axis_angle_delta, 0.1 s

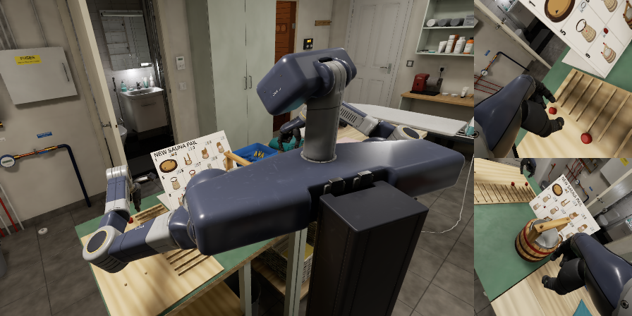R 501 -201 1193, 0 0 -100, 62 78 0, 19, tips 15 23 125, 15 71 126, 7 43 75, -10 40 66, -21 39 60. L 612 424 1000, -1 0 -100, -100 7 1, 19, tips 15 -23 124, 15 -71 125, 6 -43 74, -10 -40 66, -22 -39 60. Base. Camera -361 297 1645, 85 -27 -45, -32 -95 -4

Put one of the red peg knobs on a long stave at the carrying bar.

right position: 0.0 0.0 0.0; rotation: 0.93 0.33 0.12 0.1; gripper: 1.9; thumb: 0.0 0.0 0.0; index: 0.0 0.0 0.0; middle: 0.0 0.0 0.0; ring: 0.0 0.0 -0.1; little: 0.0 0.0 0.0
left position: 2.9 3.0 -2.9; rotation: 0.02 -0.06 1.00 6.5; gripper: 1.9; thumb: 0.0 0.1 0.0; index: 0.0 0.0 0.0; middle: 0.0 0.0 0.0; ring: 0.0 0.0 0.0; little: 0.0 0.0 0.0
base: 0.0 0.0 0.0
